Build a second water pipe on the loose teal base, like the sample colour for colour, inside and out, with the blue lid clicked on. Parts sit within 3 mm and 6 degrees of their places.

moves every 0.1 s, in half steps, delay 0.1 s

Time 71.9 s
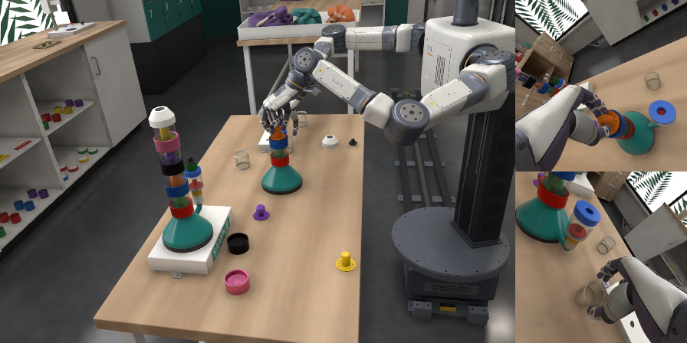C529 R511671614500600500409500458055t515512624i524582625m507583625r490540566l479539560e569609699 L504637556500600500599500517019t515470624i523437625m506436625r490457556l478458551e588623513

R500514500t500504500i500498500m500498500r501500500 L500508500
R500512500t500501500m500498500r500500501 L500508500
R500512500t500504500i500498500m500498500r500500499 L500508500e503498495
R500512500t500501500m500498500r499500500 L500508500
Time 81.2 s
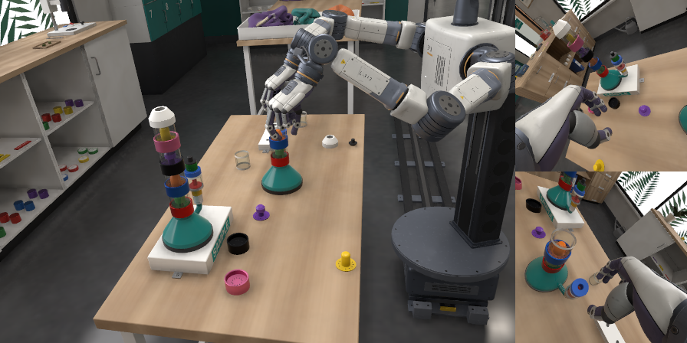C529 R508635589500600500406500467052t515513624i524580626m507580626r490540566l478539559e564590675 L508617504500600500593500537030t515476624i524431625m506431625r490460566l479461560e600612494

hold
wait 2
B500500496
B500500485
B500500470
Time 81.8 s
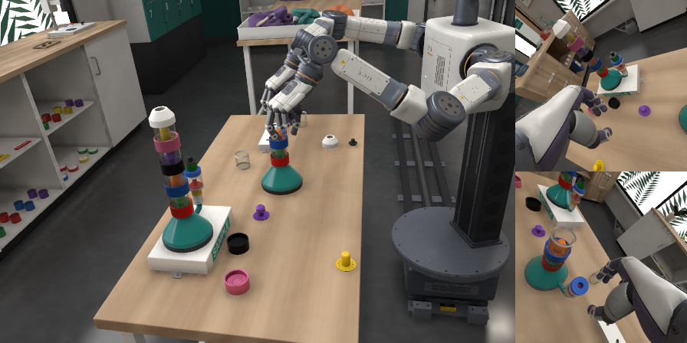C529 R508635591500600500405500468052t515513624i524580626m507580626r490540566l478539559e565590676 L508617505500600500593500536030t515476624i524431625m506431625r490460566l479461560e598612495

B500500456
B500500444
B500500436
B500500430
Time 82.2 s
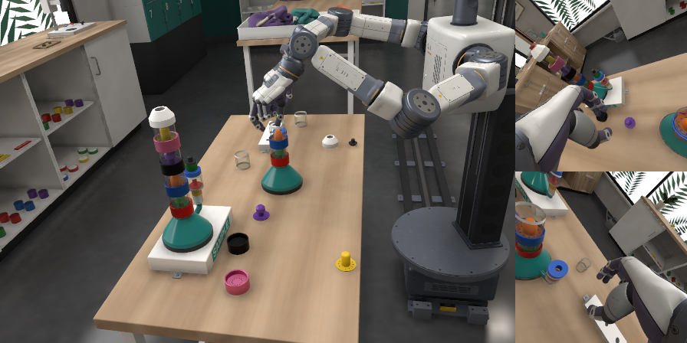C529 R506635614500600500402500482052t515513624i524580626m507580626r490540566l478539559e577590693 L494617530500600500597500523030t515476624i524431625m506431625r490460566l479461560e581612509

B500500428
B500500429
B500500433
B500500442
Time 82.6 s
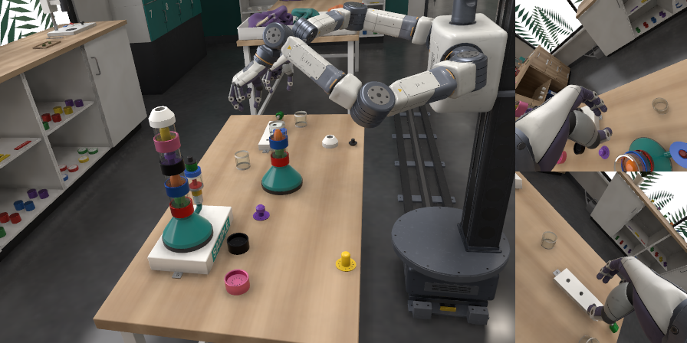C529 R511635650500600500400500503052t515513624i524580626m507580626r490540566l478539559e597590711 L481617570500600500600500501030t515476624i524431625m506431625r490460566l479461560e561612530

B500500453
B500500464
B500500478
hold
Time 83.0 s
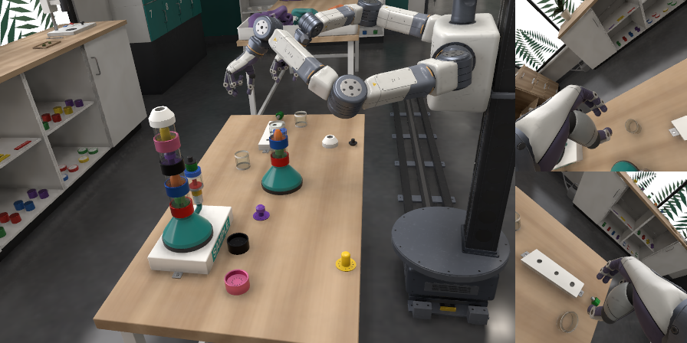C529 R518635671500600500401500517052t515513624i524580626m507580626r490540566l478539559e609590719 L477617596500600500599500488030t515476624i524431625m506431625r490460566l479461560e552612543

hold
hold
hold
hold
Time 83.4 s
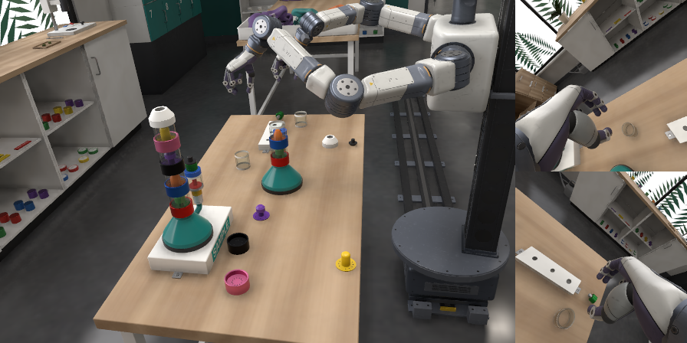C529 R518635671500600500401500517052t515513624i524580626m507580626r490540566l478539559e608590719 L477617596500600500599500487030t515476624i524431625m506431625r490460566l479461560e552612543

hold
hold
hold
R500506500 L500506500
R500518500e500518500 L500518500e500518500
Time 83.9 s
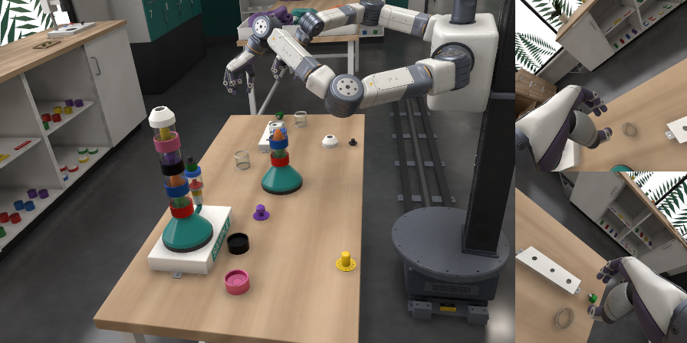C529 R518635672500600500401500517052t515513624i524580626m507580626r490540566l478539559e608590719 L477617596500600500599500487030t515476624i524431625m506431625r490460566l479461560e552612543

R500534500e500534500 L500534500e500534500
R500548500e500546500 L500548500e500546500
R500558500e499550502 L499558502e501552498
R500552500e499546502 L500552500e501548498
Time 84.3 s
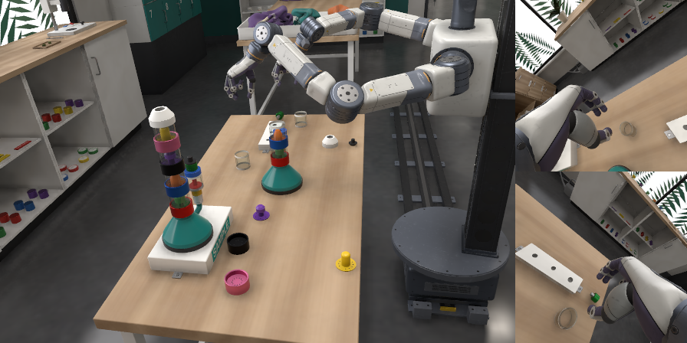C529 R518642672500600500401500517052t515513624i524580626m507580626r490540566l478539559e608598719 L477625596500600500599500487030t515476624i524431625m506431625r490460566l479461560e552620543

R500538500e500538500 L500536500e500536500
R500534500e501538498 L500534500e500536500
R500540500e500544500 L500542500e500544500
R500542500e500542500 L500544500e500544500
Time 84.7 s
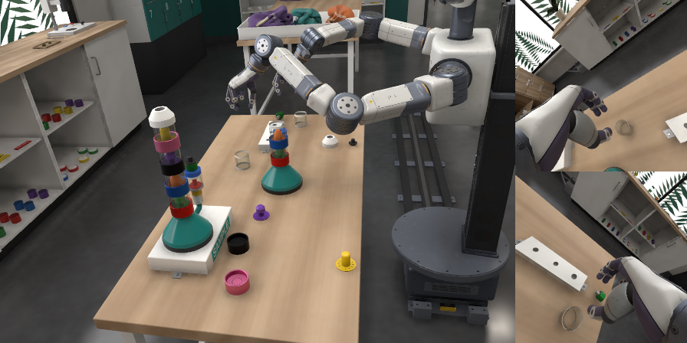C529 R518651672500600500401500517052t515513624i524580626m507580626r490540566l478539559e608606719 L477634596500600500599500487030t515476624i524431625m506431625r490460566l479461560e553628543

R500542500e500540500 L500542500e500542500
R500540500e500540500 L500540500e500540500
R500534500e500538500 L500534500e499538502
R500524500e501530498 L500524500e498528504
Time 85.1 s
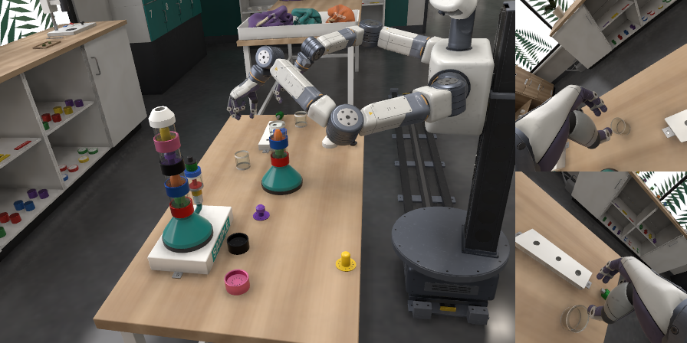C529 R518660672500600500401500517052t515513624i524580626m507580626r490540566l478539559e608615719 L477642596500600500599500487030t515476624i524431625m506431625r490460566l479461560e552637543

R500510500
hold
hold
L500500500
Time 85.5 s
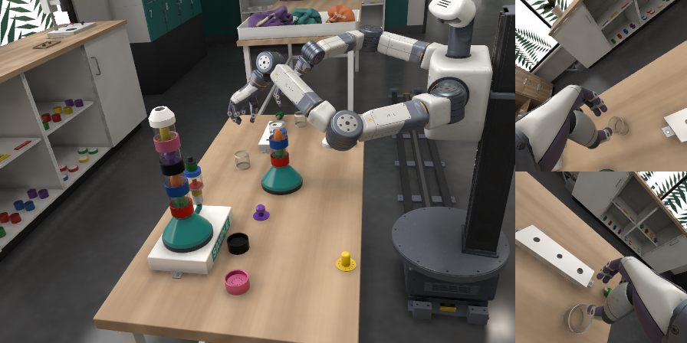C529 R518661672500600500401500517052t515513624i524580626m507580626r490540566l478539559e609616719 L477644596500600500599500487030t515476624i524431625m506431625r490460566l479461560e552638543

hold
L499502497t500505500i500495500m500495500
L500502478500498500500t500517500i500483500m500483500
L499504453500496500500t500520500i500480500m500480500
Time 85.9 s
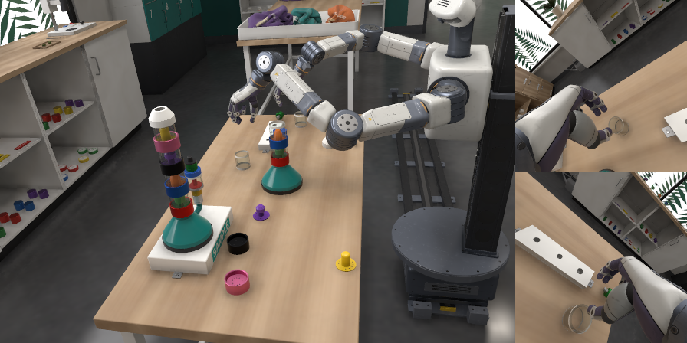C529 R518662672500600500401500517052t515513624i524580626m507580626r490540566l478539559e609616719 L477644595500600500599500488043t515482624i524424625m506424626r490460566l479461560e553639542

L498508423500490500500
L497512404500482500500
L498514389500476500500
L497514386500474500500
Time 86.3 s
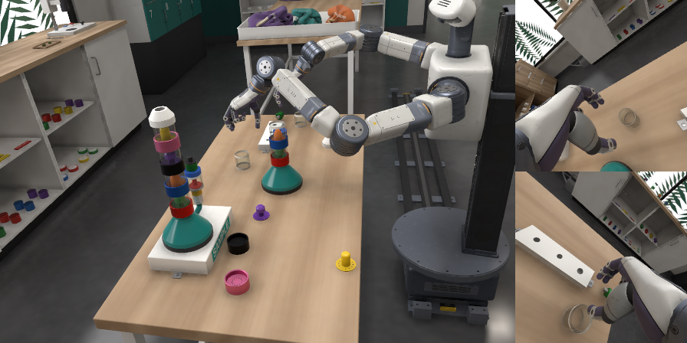C529 R518662672500600500401500517052t515513624i524580626m507580626r490540566l478539559e609616719 L476646580500600500600500496071t515496624i524410625m506410625r490460566l479461560e556641532

L496516384500472500500
L495514386500472500500
L495516386500472500500e531498448
L495516386500472500500
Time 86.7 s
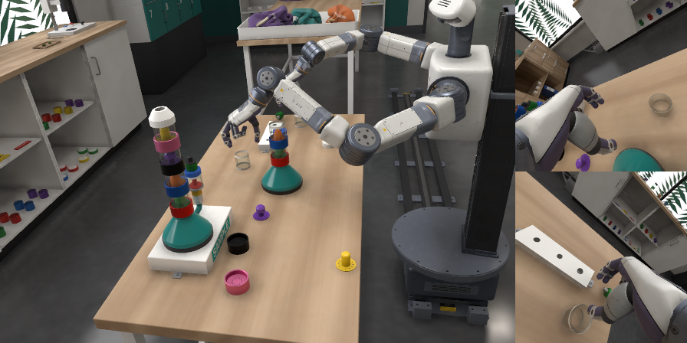C529 R518662672500600500401500517052t515513624i524580626m507580626r490540566l478539559e609616719 L475649557500600500599500515072t515497624i524410625m506410625r490460566l479461560e562642521

L496516384500470500500
L496518384498470499500
L495520386498470499500
L493520385500470500500
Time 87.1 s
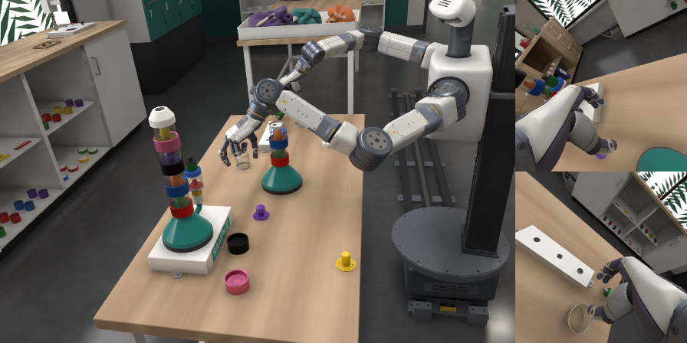C529 R518662672500600500401500517052t515513624i524580626m507580626r490540566l478539559e609616719 L474652533500600500594500535072t515497624i524410625m506410625r490460566l479461560e567641514

L493520385500470500500
L495522386500470500500
L494526387498472499500
L494530387497472501500
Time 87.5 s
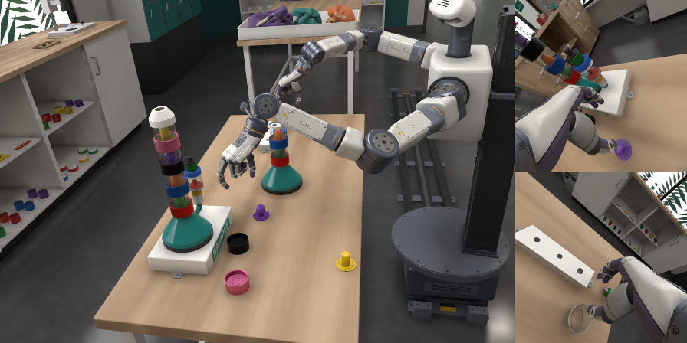C529 R518662672500600500401500517052t515513624i524580626m507580626r490540566l478539559e609616719 L473657510500600501584499554072t515497624i524410625m506410625r490460566l479461560e569641511

L492534391499474502500
L493538394499474502500
L494548405500478500500
L493556420498482499500
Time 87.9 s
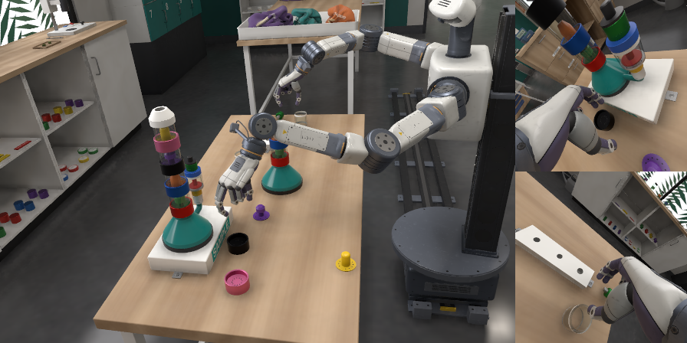C529 R518662672500600500401500517052t515513624i524580626m507580626r490540566l478539559e609616719 L471664488500600501573500568072t515497624i524410625m506410625r490460566l479461560e568640512

L495558448497488501500
L496552476e504510496
L498534495
L500514500500500500500
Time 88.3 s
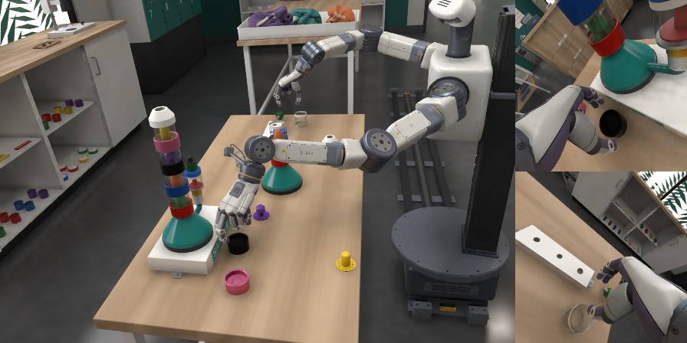C529 R518662672500600500401500517052t515513624i524580626m507580626r490540566l478539559e609616719 L471675479500600500568500573072t515497624i524410625m506410625r490460566l479461560e568642513

hold
hold
hold
L500502500t500499500i500501500m500501500
L500504500
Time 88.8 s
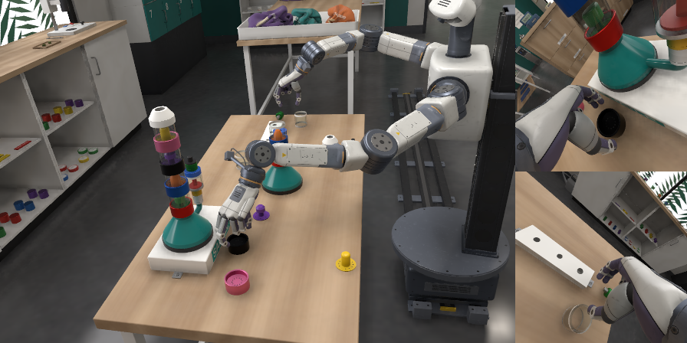C529 R518662672500600500401500517052t515513624i524580626m507580626r490540566l478539559e609616719 L471676479500600500568500573072t515496624i524410625m506410625r490460566l479461560e568642513

L500508500t500495500i500502500
L500510500501500503500t501491501i500504501m500503500r500500498l500500498
L500512500t500498500i500502500m500501500r500500501l500499500
L500512500500500500500i500501500m500502500r500500501l500500501
